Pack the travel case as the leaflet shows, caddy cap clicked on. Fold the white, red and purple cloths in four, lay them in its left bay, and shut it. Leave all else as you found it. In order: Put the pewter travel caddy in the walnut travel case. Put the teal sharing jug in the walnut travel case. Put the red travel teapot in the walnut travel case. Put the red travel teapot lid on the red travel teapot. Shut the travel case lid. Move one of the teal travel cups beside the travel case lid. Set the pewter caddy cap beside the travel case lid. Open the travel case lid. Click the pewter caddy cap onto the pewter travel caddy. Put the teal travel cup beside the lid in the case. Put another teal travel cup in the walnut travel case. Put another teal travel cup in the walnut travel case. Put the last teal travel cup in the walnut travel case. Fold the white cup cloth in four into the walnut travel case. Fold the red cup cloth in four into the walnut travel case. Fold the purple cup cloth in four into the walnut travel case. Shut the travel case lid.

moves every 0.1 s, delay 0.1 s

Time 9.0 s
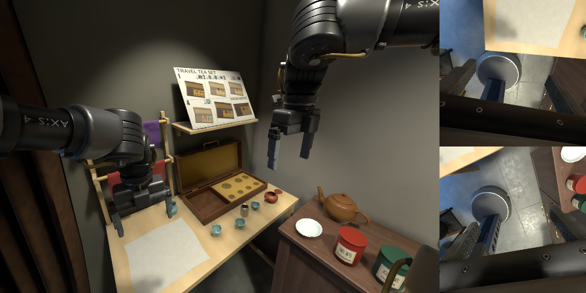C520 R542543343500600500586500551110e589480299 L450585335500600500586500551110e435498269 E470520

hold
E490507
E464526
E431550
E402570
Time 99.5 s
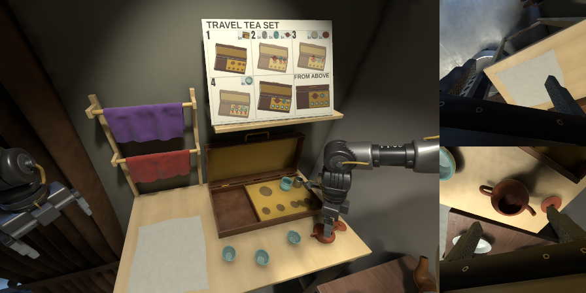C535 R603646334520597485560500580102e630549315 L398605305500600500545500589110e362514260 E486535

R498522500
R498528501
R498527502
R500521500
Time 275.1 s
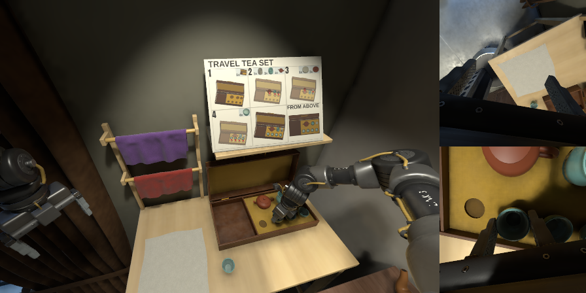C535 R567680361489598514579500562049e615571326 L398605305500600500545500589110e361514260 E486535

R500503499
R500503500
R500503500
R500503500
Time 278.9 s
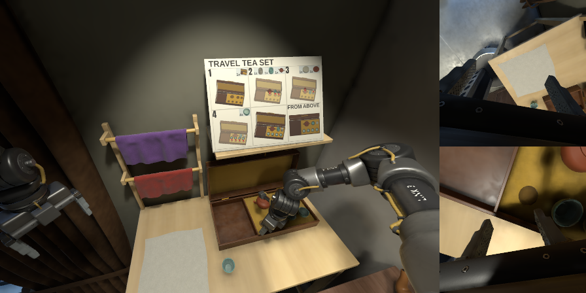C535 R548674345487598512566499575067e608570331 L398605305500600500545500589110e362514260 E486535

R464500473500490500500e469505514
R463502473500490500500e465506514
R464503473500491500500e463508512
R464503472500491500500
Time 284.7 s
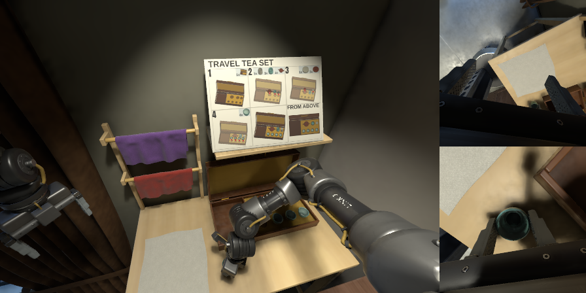C535 R507688315484598507537499593049e566589338 L398605305500600500545500589110e361514260 E486535

R500495500
R500498500
hold
hold
R500495501
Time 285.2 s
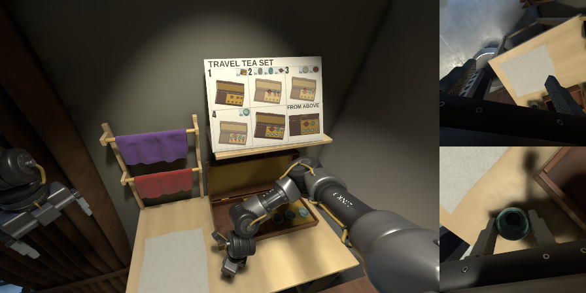C535 R507686315484598507537499593049e566588338 L398605305500600500545500589110e361514260 E486535

R500490501
R499487502
R499487503
R498484506e497485505
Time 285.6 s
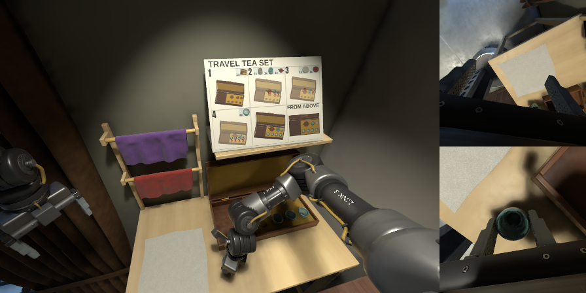C535 R507682315484598507537499593049e566586339 L398605305500600500545500589110e361514260 E486535

R501481510e501481506
R512483516500504500500e516483504
R526488521500508500500e531485501
R534492523500509500500e540486499
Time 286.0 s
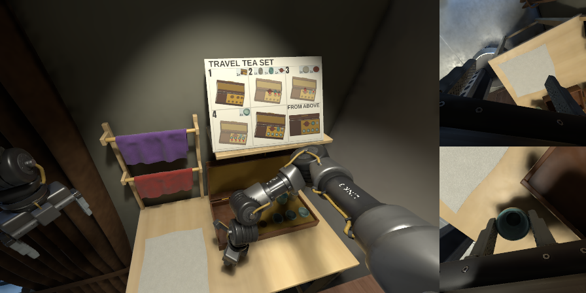C535 R510675320484598507540499592049e568579341 L398605305500600500545500589110e362514260 E486535

R535492523500509500500e541487497
R533495521500510500500e537492494
R530499520500510500500e534494493
R529501520500510500500e530494492
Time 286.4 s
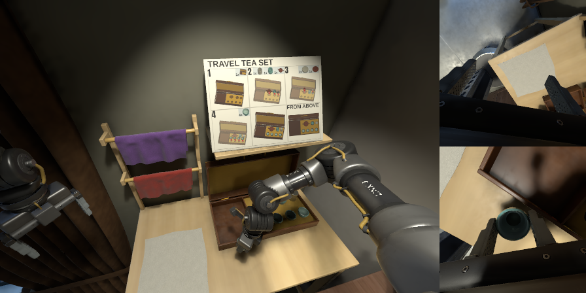C535 R523673329485598509552500585049e583575340 L398605305500600500545500589110e361514260 E486535

R529501520500510500500
R529500519500510500500
R529501519500509500500
R526501521
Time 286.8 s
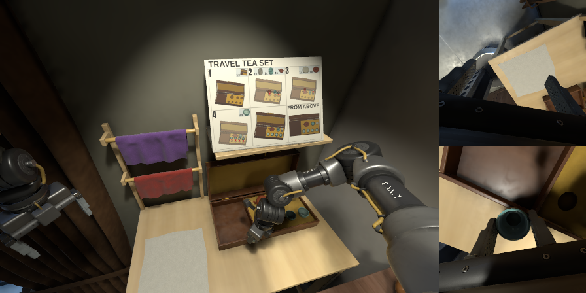C535 R535674337487598511564500577049e596573336 L398606305500600500545500589110e361514260 E486535

R523501523501502500500
R520501524
R519501524
R520501524e509495496
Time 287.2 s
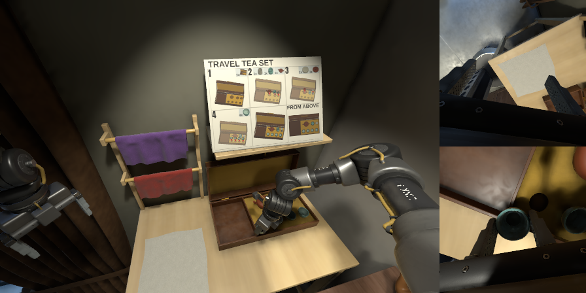C535 R544674347487598512566500575049e604571333 L398606305500600500545500589110e361514260 E486535

R519502522e508494497
R512506516
R504509511
R498511508
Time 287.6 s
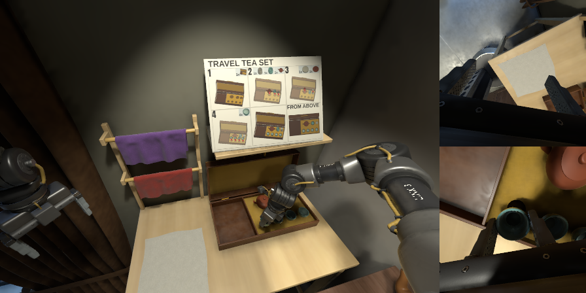C535 R551676355487598512566500575049e607570331 L398605305500600500545500589110e361514260 E486535

R497510506
R499507503
R500503501
hold
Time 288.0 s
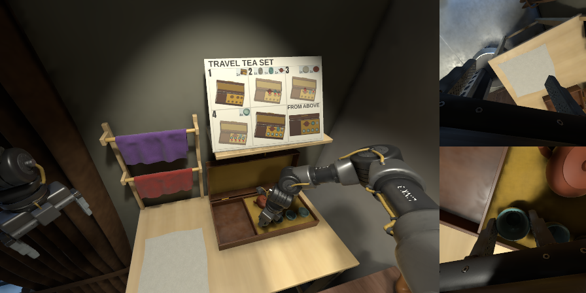C535 R550679357487598512566499575049e605572332 L398605305500600500545500589110e362514260 E486535

hold
hold
R500501501
R500502501
R500503500
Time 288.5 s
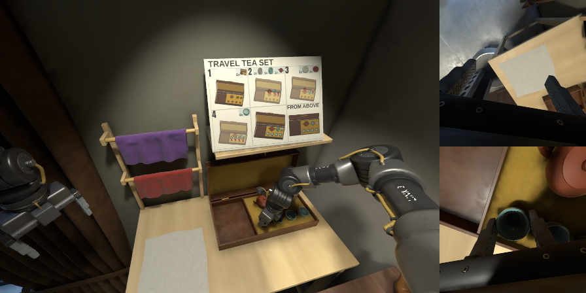C535 R550679357487598512566499575049e605573332 L398605305500600500545500589110e361514260 E486535

R501503499
R501503500
R500504500
R500504500
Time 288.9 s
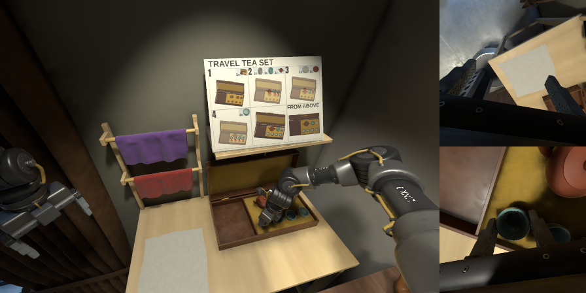C535 R550681357487598512566499575049e605573332 L398605305500600500545500589110e361514260 E486535

R500504500
R500504500
R500503500
R500502500
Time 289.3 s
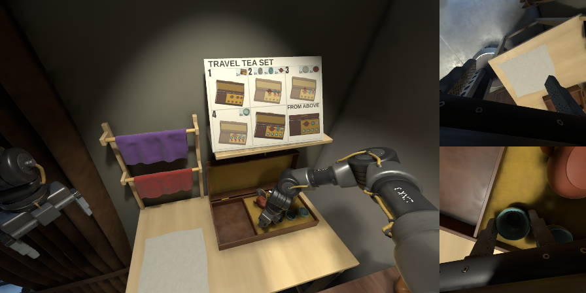C535 R550683357487598512566499575049e604575332 L398605305500600500545500589110e361514260 E486535

hold
hold
R500501499499500500510
R500501499499500500507
hold
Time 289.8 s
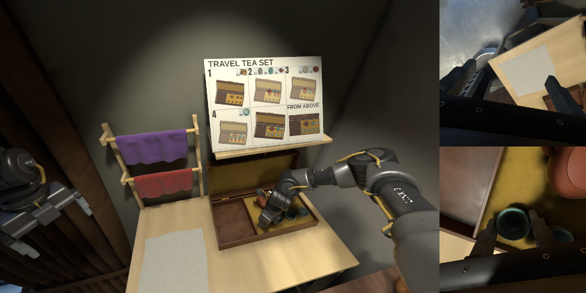C535 R550683357487598512566500575055e604575332 L398605305500600500545500589110e361514260 E486535

hold
R499499500
hold
hold
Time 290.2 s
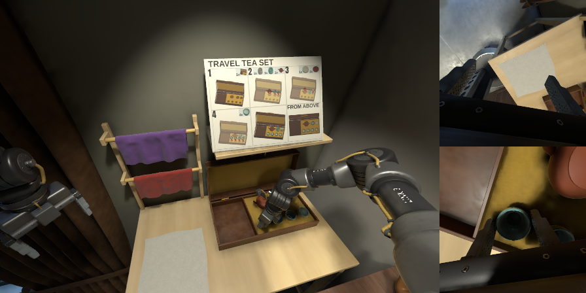C535 R550683357487598512566500575056e604575332 L398605305500600500545500589110e361514260 E486535

hold
R501497500
R501493499
R500491499
R500491498
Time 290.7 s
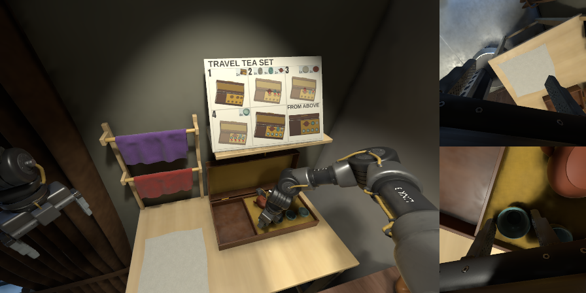C535 R550681357487598512566500575056e604574332 L398605305500600500545500589110e361514260 E486535

R501490498
R501489497
R501488497
R500487495
